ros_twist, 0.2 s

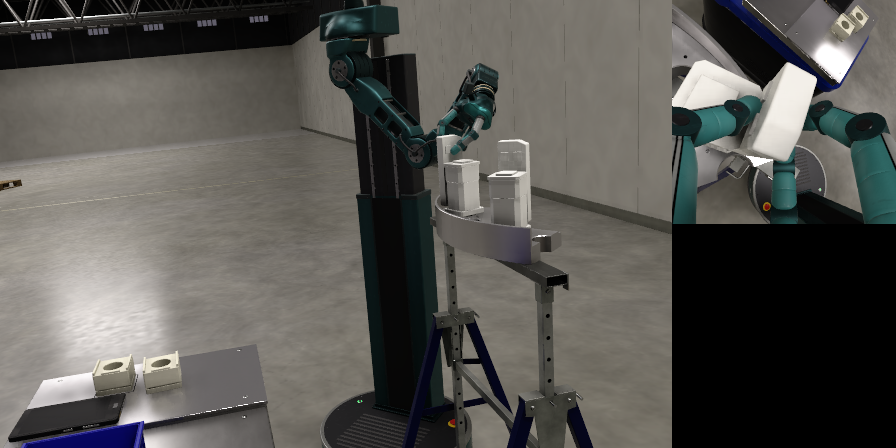R 312 399 500, 64 -37 -67, -52 -86 -1, 19, tips 0 -27 152, 11 6 149, -12 7 150. Camera 1689 1002 665, -80 -56 -21, -55 83 -10

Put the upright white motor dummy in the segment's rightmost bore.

twist: {linear: {x: 0.002, y: -0.001, z: -0.009}, angular: {x: 0.00, y: 0.00, z: 0.00}}
gripper: {position: 0.005}
thumb: {thumb_x: 0.000, thumb_y: 0.000, thumb_z: 0.000}
index: {index_x: 0.000, index_y: 0.000, index_z: 0.000}
middle: {middle_x: 0.000, middle_y: 0.000, middle_z: 0.000}
